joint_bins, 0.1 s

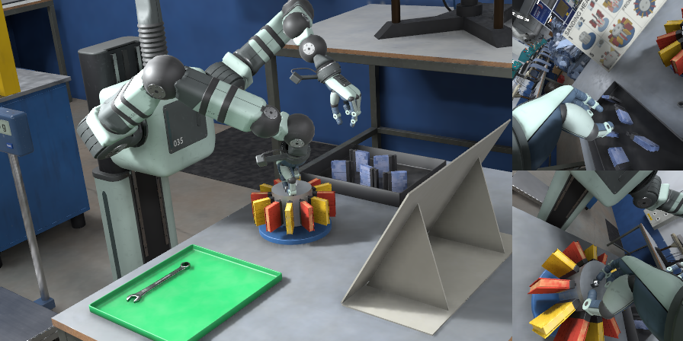R joints 128 7 29 81 -16 -71 -107, 461 -34 102, 1 0 -100, -76 65 -1, 12, tips 13 22 90, 15 56 91, 5 37 53, -8 36 47. L joints 151 56 57 128 71 -3 -23, 446 246 180, 0 1 -100, -100 4 0, 14, tips 13 -21 104, 13 -57 105, 5 -37 63, -8 -28 56. Torso joints 597. Base. Camera 1416 -1276 784, -60 71 -37, 79 61 -9

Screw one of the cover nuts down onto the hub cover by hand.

130 132 128 133 130 134 133 17 128 130 128 128 126 128 128 128 129 128 128 129 128 128 128 128 128 128 128 43 128 128 128 128 128 128 128 128 128 128 128 128 128 128 128 128
